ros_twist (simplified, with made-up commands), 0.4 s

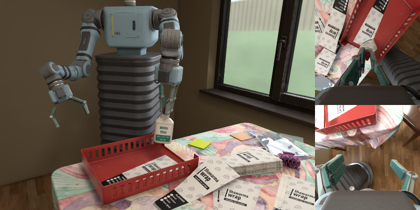R 473 -87 119, 14 50 -85, 66 -69 -30, 115. L 514 314 223, -2 -6 -100, -23 -97 7, 13. Camera 1290 485 466, -93 -24 -28, -25 97 1

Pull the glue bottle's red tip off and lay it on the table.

right_twist: {linear: {x: 0.012, y: 0.096, z: 0.014}, angular: {x: 0.43, y: -0.44, z: 0.31}}
right_gripper: {position: 0.113}
left_twist: {linear: {x: 0.046, y: -0.173, z: -0.004}, angular: {x: 0.00, y: 0.06, z: 0.58}}
left_gripper: {position: 0.000}
